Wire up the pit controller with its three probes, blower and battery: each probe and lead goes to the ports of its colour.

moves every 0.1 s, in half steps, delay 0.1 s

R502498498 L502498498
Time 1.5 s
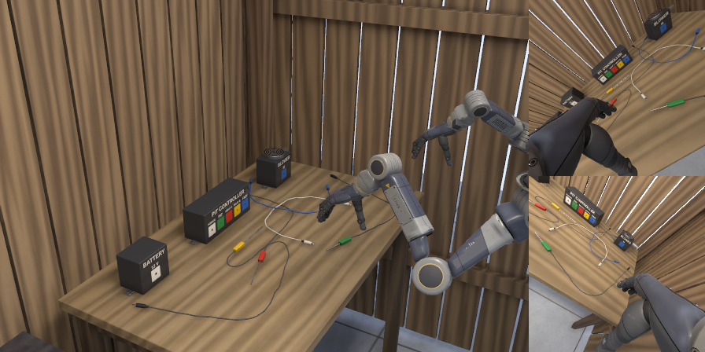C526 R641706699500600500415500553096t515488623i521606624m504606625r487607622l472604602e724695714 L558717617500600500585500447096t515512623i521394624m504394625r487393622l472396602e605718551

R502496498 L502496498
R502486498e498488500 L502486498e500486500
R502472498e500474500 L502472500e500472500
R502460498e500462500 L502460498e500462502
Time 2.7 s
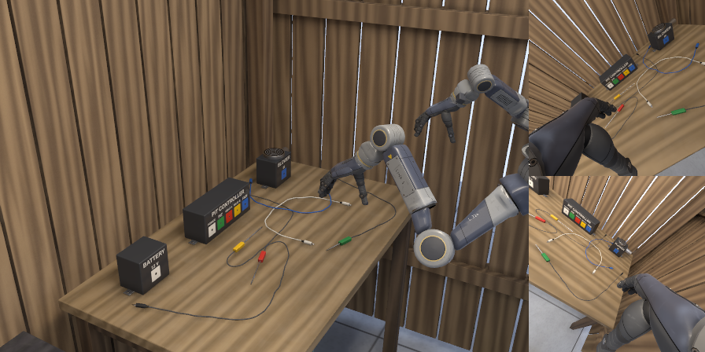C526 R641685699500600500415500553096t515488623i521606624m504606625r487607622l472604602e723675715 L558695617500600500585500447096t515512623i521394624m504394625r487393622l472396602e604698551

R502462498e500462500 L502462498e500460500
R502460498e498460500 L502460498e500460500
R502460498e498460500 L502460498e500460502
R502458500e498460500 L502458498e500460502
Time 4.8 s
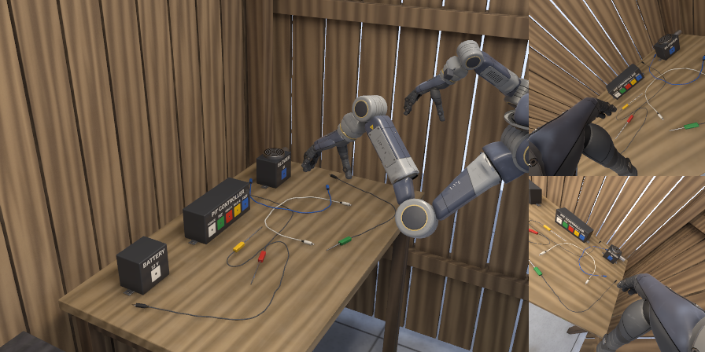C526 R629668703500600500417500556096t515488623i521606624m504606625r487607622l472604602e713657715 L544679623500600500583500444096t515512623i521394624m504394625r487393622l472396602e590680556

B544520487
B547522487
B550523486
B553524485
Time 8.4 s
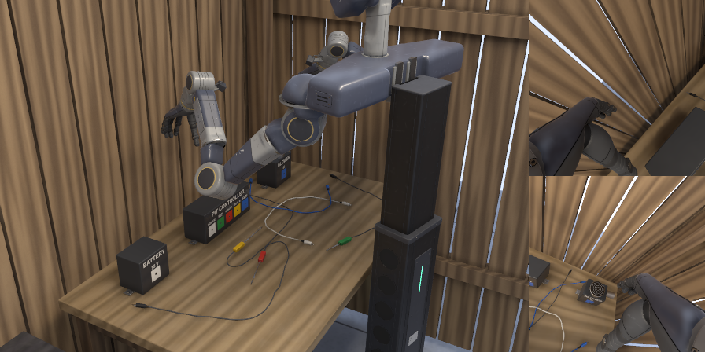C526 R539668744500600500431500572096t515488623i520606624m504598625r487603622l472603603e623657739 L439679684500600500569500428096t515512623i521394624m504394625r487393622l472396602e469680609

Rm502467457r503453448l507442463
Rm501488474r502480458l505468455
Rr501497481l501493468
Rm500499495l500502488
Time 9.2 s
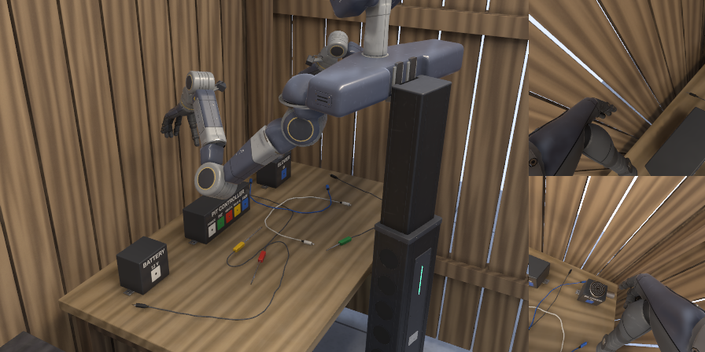C526 R539668744500600500431500572072t515488623i515605624m506544574r490540568l478539561e623657739 L439679684500600500569500428096t515512623i521394624m504394625r487393622l472396602e469680609

hold
Rt500501500i500498501
R504506498500506502500t500509502i500485502
R506516497500514502500t500512501i500483499
R510526499498522504500t500514499i500487496
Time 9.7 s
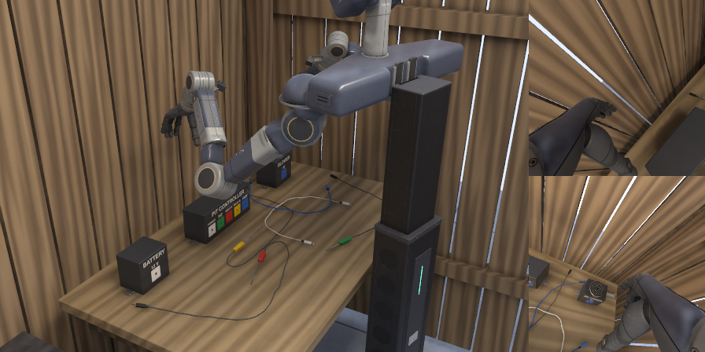C526 R539669744500600500432500573067t515490624i515601625m506544574r490540566l478539560e624658738 L439679684500600500569500428096t515512623i521394624m504394625r487393622l472396602e469680609

R512534499499528506500t500511495i500490486
R514542499499532506500t500511489i501489484
R514544499499534508500t500511484i501490488
R514544501497536508500t501511487i502490495e506532481
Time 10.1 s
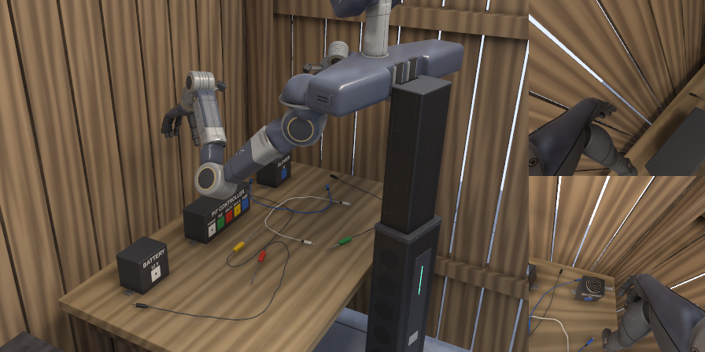C526 R542677744495600499451498587036t516510617i516578610m506544574r490540566l478539560e625666734 L439679684500600500569500428096t515512623i521394624m504394625r487393622l472396602e469680609

R514546499497536506500t501512492i501490499e502530484
R516546498499536506500t501510498i501495500e500532482
R516544498499536508500t501510499i500495500e500534478
R514544499499536508500t500500499i501497499m500500499l500501499
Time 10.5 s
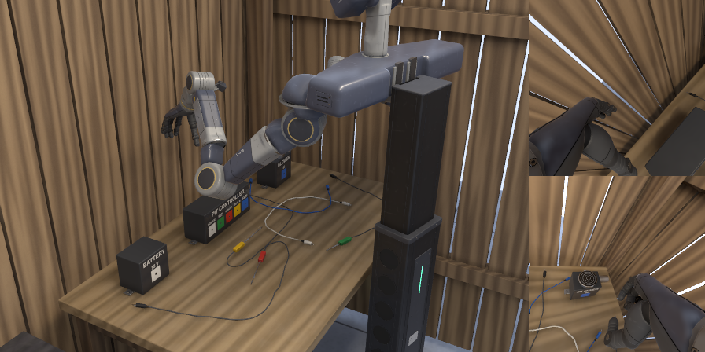C526 R544688744488599499477498597018t517523607i517569608m506544574r490540566l478539560e626673730 L439679684500600500569500428096t515512623i521394624m504394625r487393622l472396602e469680609

R514546499499536506500t500506497i502489495m500500497r500501498l501501498
R514546499497536506500t500500501i500499500m500500501r500501500l501500500
R514544499497536506500t500501501m500500501r500500501
R514544499499536506500t501502500i500499501m500500501r500500501e498528476
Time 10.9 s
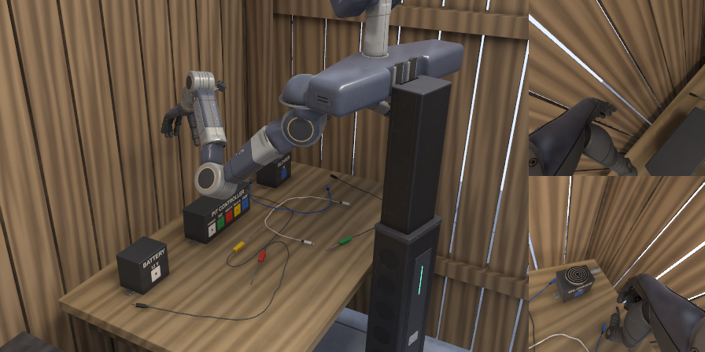C526 R547697744483599501502499600009t517528605i518561605m506544573r490541565l479539559e626679725 L439679684500600500569500428096t515512623i521394624m504394625r487393622l472396602e469680609

R516546498501536508500t501501500i500501501m500500501e497526474
R516546498503536508500
R514544499505536506500t500499501
R514544499503536506500
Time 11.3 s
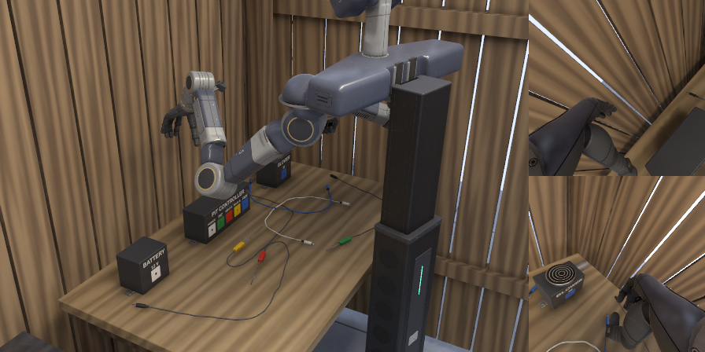C526 R550708745478597508533500595011t518529606i518565608m506544575r490540566l479539560e625688717 L439679684500600500569500428096t515512623i521394624m504394625r487393622l472396602e469680609

R514546499503536506500
R514546497505536506500
R514544497505536506500e489522473
R514544499505536506500e487520475
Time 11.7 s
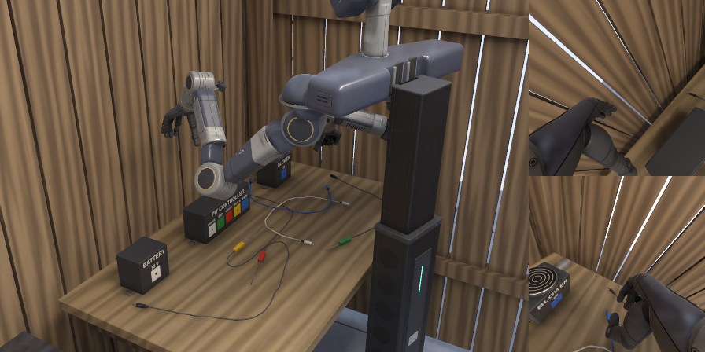C526 R552719745477596517557500582011t518528607i518565608m506544575r490540566l479539560e623694710 L439679684500600500569500428096t515512623i521394624m504394625r487393622l472396602e469680609

R514546497507536505500e483522474
R512546497508536503500e479522474
R512546497506536503500e477520474
R512546497506536503500
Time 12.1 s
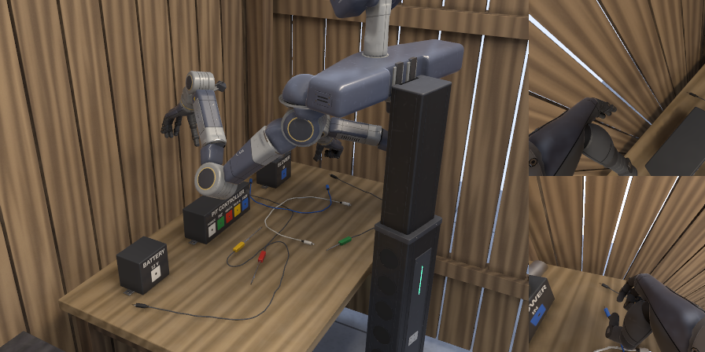C526 R555729745480594528578498563011t518528607i518565608m506544575r490540566l479539560e619699704 L439679684500600500569500428096t515512623i521394624m504394625r487393622l472396602e469680609

R514544499506536503500
R512544499508536503500e473520467
R512544499508536503500e468522457
R512544497506534503500e465520455
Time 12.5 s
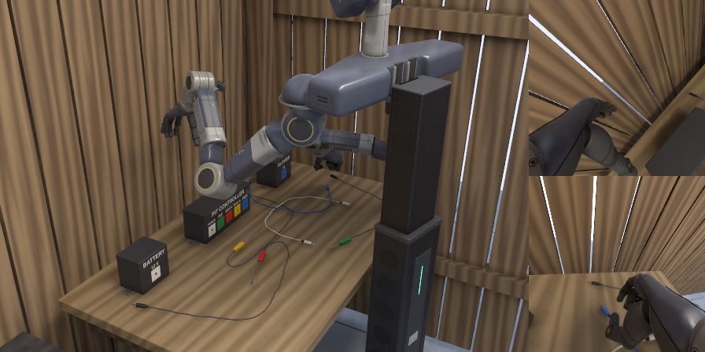C526 R558739746487592537592497539011t518528607i518565608m506544575r490540566l479539560e613703696 L439679684500600500569500428096t515512623i521394624m504394625r487393622l472396602e469680609

R512546497506534503500e466516465
R512544499506534503500e468508481
R510540499506532503500e473504495
R508532499506526503500e480500500
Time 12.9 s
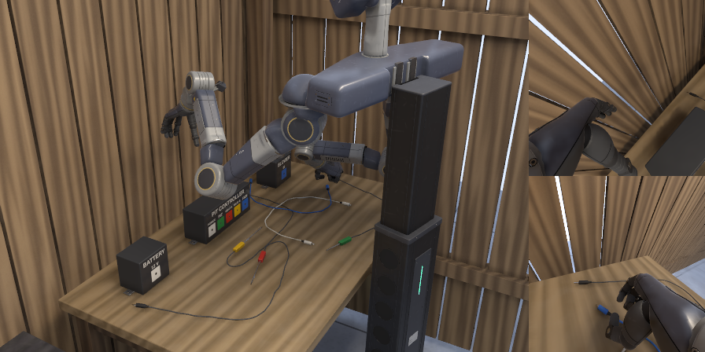C526 R560749746496590544599498513011t518528607i518565608m506544575r490540566l479539560e606706690 L439679684500600500569500428096t515512623i521394624m504394625r487393622l472396602e469680609

R508522499504520504500e484500504
R506512499502512502500e490500503
hold
hold
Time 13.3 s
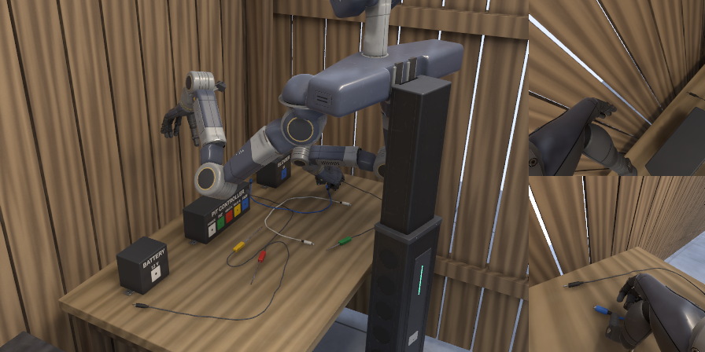C526 R562754746500588547600500500011t518528607i518565608m506544575r490540566l479539560e604706690 L439679684500600500569500428096t515512623i521394624m504394625r487393622l472396602e469680609

hold
hold
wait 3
R503510512
R503522526500498500500e490498505
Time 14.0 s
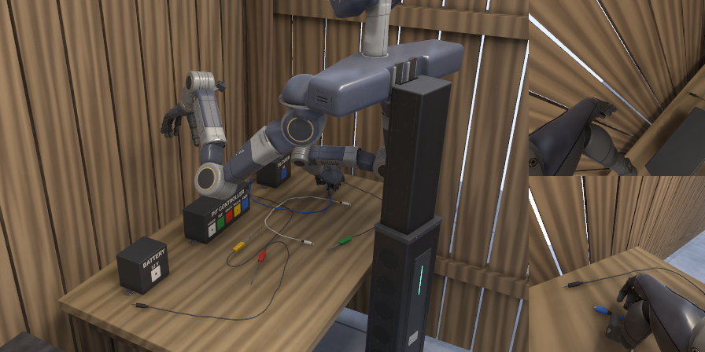C526 R562754746500588547600500500011t518528607i518565608m506544575r490540566l479539560e604706690 L439679684500600500569500428096t515512623i521394624m504394625r487393622l472396602e469680609

R501528526
R500532518
R501528512
R500520504
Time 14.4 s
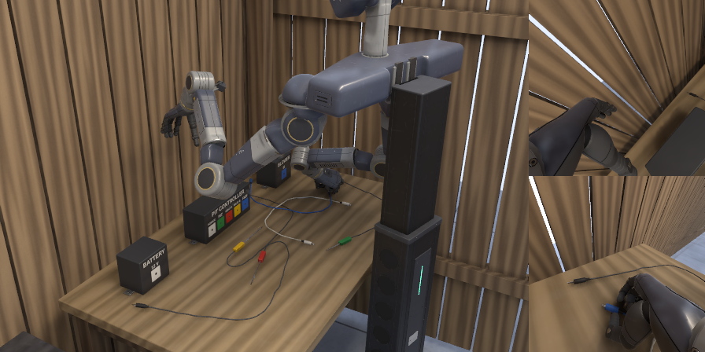C526 R562761751500588547600499501011t518528607i518565608m506544575r490540566l479539560e602705692 L439679684500600500569500428096t515512623i521394624m504394625r487393622l472396602e469680609

R502510500
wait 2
Rt499500500
Rt499504500i500496500
Rt499505500i500495500
